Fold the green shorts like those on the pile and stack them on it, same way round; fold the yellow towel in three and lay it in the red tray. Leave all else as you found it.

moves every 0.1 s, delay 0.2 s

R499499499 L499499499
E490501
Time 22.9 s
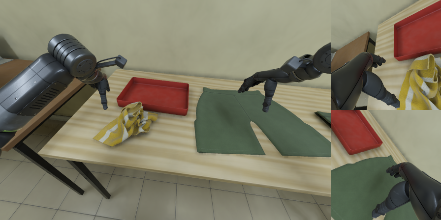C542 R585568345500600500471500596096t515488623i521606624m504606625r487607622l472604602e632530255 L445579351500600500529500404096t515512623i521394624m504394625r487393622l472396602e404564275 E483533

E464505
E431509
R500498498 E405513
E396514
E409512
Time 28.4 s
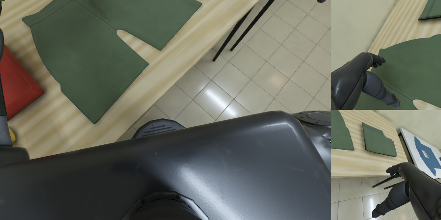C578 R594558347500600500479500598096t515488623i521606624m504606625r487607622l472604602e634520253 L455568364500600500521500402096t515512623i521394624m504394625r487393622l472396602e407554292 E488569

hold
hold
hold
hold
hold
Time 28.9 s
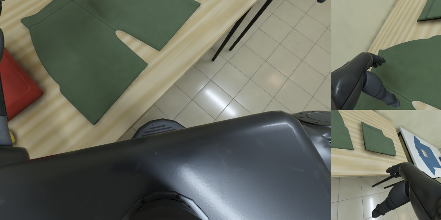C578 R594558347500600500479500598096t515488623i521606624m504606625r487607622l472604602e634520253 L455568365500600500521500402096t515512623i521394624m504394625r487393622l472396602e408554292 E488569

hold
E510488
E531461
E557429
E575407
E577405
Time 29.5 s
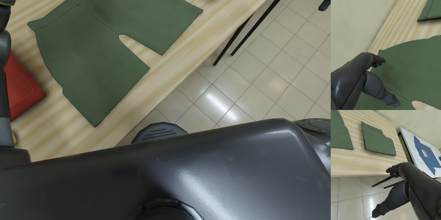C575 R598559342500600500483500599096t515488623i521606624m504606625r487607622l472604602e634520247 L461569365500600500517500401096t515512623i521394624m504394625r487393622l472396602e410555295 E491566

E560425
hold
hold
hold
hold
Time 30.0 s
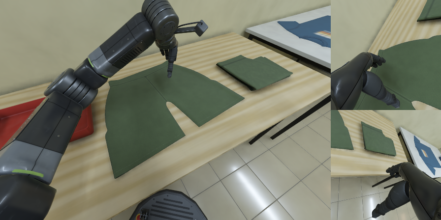C550 R629566296500600500518500598096t515488623i521606624m504606625r487607622l472604602e631527194 L507576365500600500483500402096t515512623i521394624m504394625r487393622l472396602e436562316 E511541

hold
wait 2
L493499501500501500500r500501500
L486499504500502500500t500498501i500502501m500502500r500502500l500501501
L473499508500504500500t500492502i500504501
L462500512501506500500t500498501i500502501r500502500
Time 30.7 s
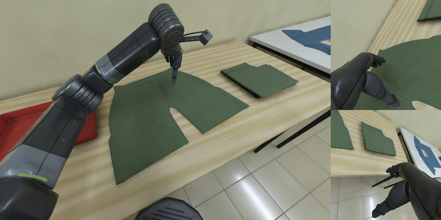C549 R629566295500600500519500598096t515488623i521606624m504606625r487607622l472604602e630528193 L508576365499600500481500402096t515512623i521394624m504394625r487393622l472396602e436562316 E511540

L453501515501508500500t500494502i500504501m500503500r500503500l500502501
L448501517500509500500t500499500i500503500l500501500
L448501517500510501500t500497501i500503501m500501500r500504500l500503502
L449502517500510501500t500486502i500508501m500504500r500505500l500504502
L452502515501510500500t500498500i500502500m500505500r500504500l500501501e469500487
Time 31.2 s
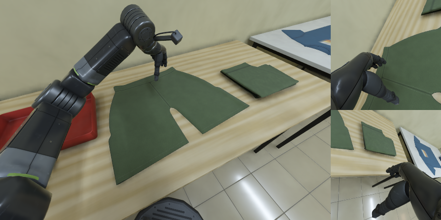C549 R629566295500600500519500598096t515488623i521606624m504606625r487607622l472604602e630528193 L487577372499600500469500405091t515505625i521401626m504398625r488398622l472398603e418565311 E511540

L454503514501510500500t500492501i500504500m500503500r500504500l500503502
L457504512501509500500t500508498i500496499m500502500r500502500l500498499
L460505511500509501500t500502498i500502499m500505500r500504500l500502501
L463505509500510501500l500502501
L466505508501510500500t500498499m500505500r500505500l500504502
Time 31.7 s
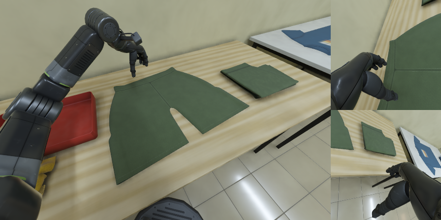C549 R630566295500600500519500598096t515488623i521606624m504606625r487607622l472604602e631528193 L466579379498600502454501411081t515499626i521404626m504402625r488403622l472401605e407565306 E511540

L469505505501509500500t500497500i500501500m500501500
L471505504501509500500t500486501i500507501m500504500r500505500l501506503
L475506502500510501500t500497500i500503500m500502500r500502500l500501501
L477507502500510501500t500496500i500504500m500505500r500505500l500504501
L479508501501509501500t500500499i500503499m500505500l500505501
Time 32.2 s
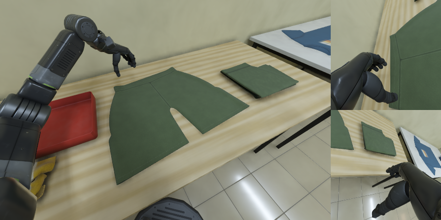C549 R630566295500600500519500598096t515488623i521606624m504606625r487607622l472604602e631528193 L448582383498600503439501421070t515494625i521410626m504408625r488410621l472407608e400567302 E511540

L479510501501509501500t500495500i500502500m500501500r500504500l500506501
L481512500501509500500t501480499i500510500m500505500r500503500l500503500
L483513500500509500500t500496500i500504500r500504500l499500499
L485514499500509501500t499499500i500505500m500505500r500504500l499498499
L487515499500510501500t499504500i500503500m500505500r500505500l499497498
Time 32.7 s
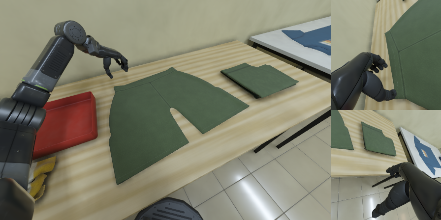C549 R630566295500600500519500598096t515488623i521606624m504606625r487607622l472604602e631528193 L439587383497600504427501431060t516488624i521414625m504412625r488415621l473416611e397568300 E511540

L489514498501509501500i500501500m500502500l499497498
L492512497501507500500t501488499i500505500m500502500l499501498
L495508497500505500500t500499500i500502500m500502500l499495498
L497506498500503500500t500493500i500505500m500503500l499499498
Lt499505500i500499500l500501499
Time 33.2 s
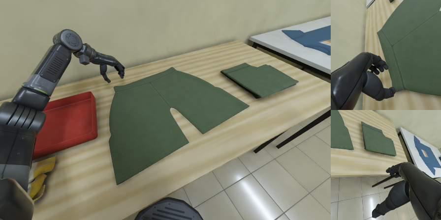C549 R630566295500600500519500598096t515488623i521606624m504606625r487607622l472604602e631528193 L433594383497600505418500443049t515484624i521420625m504419625r488420622l473418611e397570298 E511540

Lt500504500l500503500
Ll500502500
hold
hold
hold
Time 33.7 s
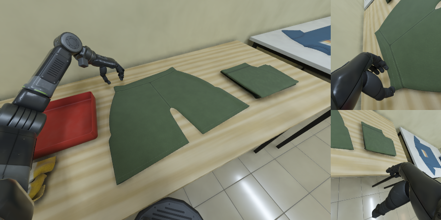C549 R630566295500600500519500598096t515488623i521606624m504606625r487607622l472604602e631528193 L433596383497600505416500445048t515484624i521422625m504421625r488421622l473419609e396571298 E511540

hold
L499498498
hold
hold
L500499499500501500500
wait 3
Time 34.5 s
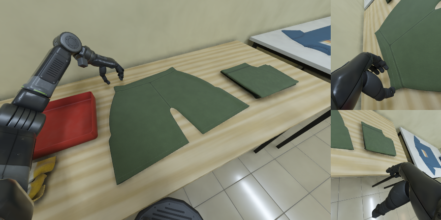C549 R630566295500600500519500598096t515488623i521606624m504606625r487607622l472604602e631528193 L432596382497600505416500446048t515485624i521422625m504421625r488421622l473419609e396571298 E511540

R499501500500500501500
R498503501501499502500
R496506502501498504500e504512502
R494509504502497505500e506517504 Le498497500
R492512506502495506500e508523507
R489514508502494507500e508524508
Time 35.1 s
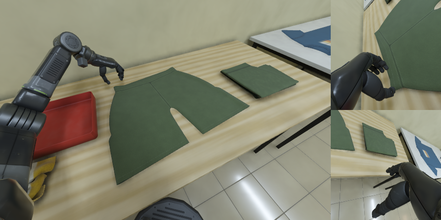C549 R629568295496600501517500599096t515488623i521606624m504606625r487607622l472604602e632532194 L433596382497600505416500446048t515485624i521422625m504421625r488421622l473419609e396570298 E511540

R484516511503493509500e508527510
R480518514503492510500e508531513
R475518518504490511500e508534519
R468519520504488512500
R461517523505486512500e506538529
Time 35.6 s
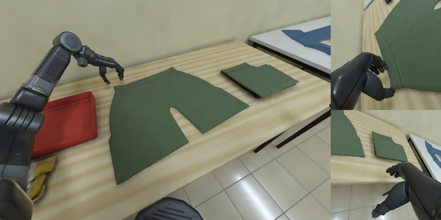C549 R621576301481598504505497600096t515488623i521606624m504606625r487607622l472604602e636546200 L433595382497600505416500446048t515485624i521422625m504421625r488421622l473419609e396570298 E511540

R454515526505484511500e503539535
R446512529506482511500e500538541
R439509529506480511500e496535546
R432505527506478510500e492532551
R424500526507476509500e488526556
